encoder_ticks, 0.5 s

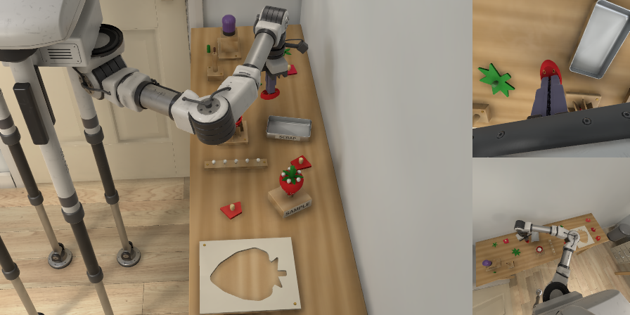R joints 42 95 -80 113 -81 97 -130, 674 117 95, -1 0 -100, 37 -93 0, 2. Torso joints 604. Base. Camera 603 -1155 1133, -2 69 -72, 100 2 -1
2522,3128,1132,3330,1122,3149,570,2,604,0,0,2048

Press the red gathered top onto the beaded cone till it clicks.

2721,3151,1188,3526,1201,3146,552,3,607,0,0,2048
